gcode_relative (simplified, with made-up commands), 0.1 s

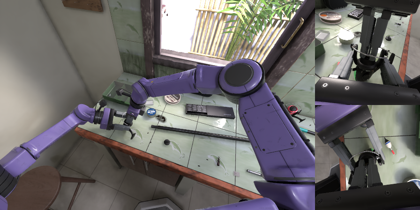R 529 65 76, 0 38 -92, 94 -33 -14, 9. L 529 79 56, -9 -92 -39, -100 8 4, 62. Base. Head -9 50. Camera 126 -11 657, 63 -10 -77, -15 -99 0

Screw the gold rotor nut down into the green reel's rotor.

T1 G91 G1 X0.0 Y0.0 Z0.0 A0.0 B0.0 C0.0 S24.1
T2 G91 G1 X0.0 Y0.0 Z0.0 A0.0 B0.0 C0.0 S51.9
